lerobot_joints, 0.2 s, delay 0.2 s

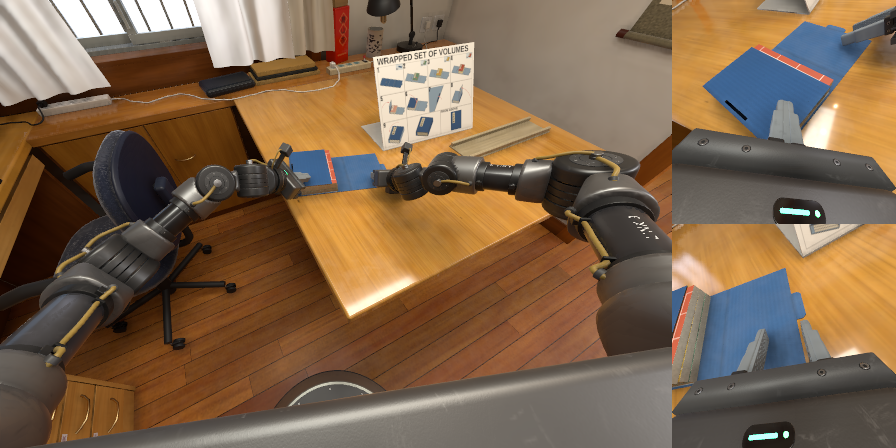R joints 77 37 -101 89 -19 -42 -63, 733 -239 18, 82 8 -57, 3 -99 -10, 46. L joints 57 18 -56 81 -38 -29 -136, 709 9 55, 62 -57 -53, -78 -55 -32, 0. Torso joints 593. Base. Camera 123 -10 544, 63 -8 -78, -13 -99 0
{"right_j1.pos": 77.3, "right_j2.pos": 37.4, "right_j3.pos": -101.2, "right_j4.pos": 88.9, "right_j5.pos": -19.3, "right_j6.pos": -42.3, "right_j7.pos": -62.9, "right_grip.pos": 42, "left_j1.pos": 56.5, "left_j2.pos": 18.4, "left_j3.pos": -56.1, "left_j4.pos": 81.1, "left_j5.pos": -37.6, "left_j6.pos": -29.2, "left_j7.pos": -136.4, "left_grip.pos": 0, "t1.pos": 593.2, "forward.pos": 0.0, "left.pos": 0.0, "turn_left.pos": 0.0}

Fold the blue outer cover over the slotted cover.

{"right_j1.pos": 78.7, "right_j2.pos": 37.0, "right_j3.pos": -99.0, "right_j4.pos": 90.2, "right_j5.pos": -24.1, "right_j6.pos": -42.9, "right_j7.pos": -59.9, "right_grip.pos": 41, "left_j1.pos": 56.5, "left_j2.pos": 18.1, "left_j3.pos": -56.4, "left_j4.pos": 80.2, "left_j5.pos": -37.9, "left_j6.pos": -29.0, "left_j7.pos": -136.5, "left_grip.pos": 0, "t1.pos": 592.6, "forward.pos": 0.0, "left.pos": 0.0, "turn_left.pos": 0.0}
